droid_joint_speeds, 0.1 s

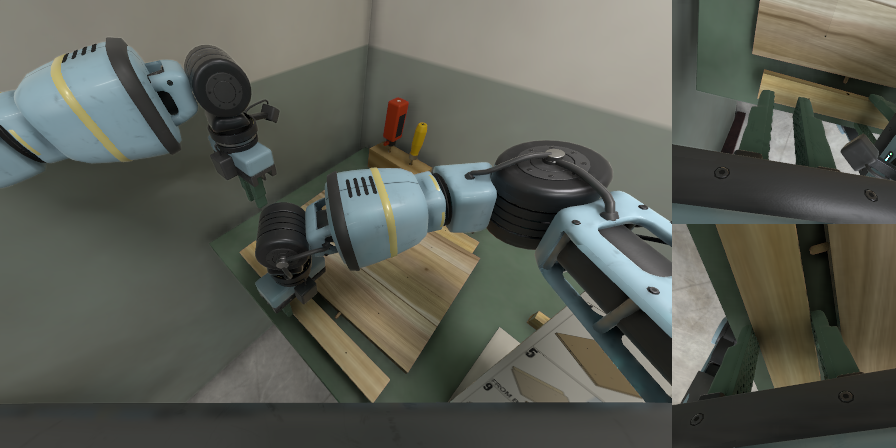R joints 114 1 -104 97 -94 76 -129, 390 75 41, -1 2 -100, 71 -70 -2, 45. L joints 122 32 -90 92 94 -93 17, 540 155 180, 0 0 -100, -67 -74 0, 18. Torso joints 405. Base. Head 0 50. Camera 191 0 515, 64 0 -77, 0 -100 0

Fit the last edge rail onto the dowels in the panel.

[-0.08, 0.00, -0.12, -0.04, -0.17, -0.11, -0.25, 0.68, 0.00, 0.00, 0.00, 0.00, 0.00, 0.00, 0.00, 0.84, 0.000, 0.000, 0.000, 0.00, 0.00, 0.00]
